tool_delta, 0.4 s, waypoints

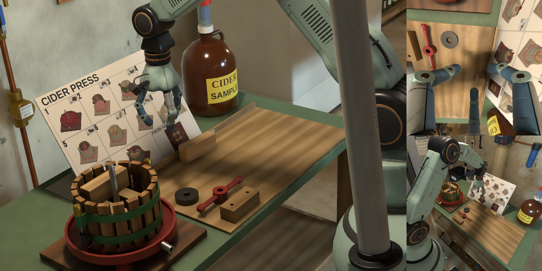R -151 684 1413, -2 100 -1, -42 0 91, 55, tips 0 -35 146, 31 18 147, -31 18 146. Base. Camera 865, -4 46 89, 100 8 0

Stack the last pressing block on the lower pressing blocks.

R391592575500499466499t500500500i500499500m501499500 B500500500
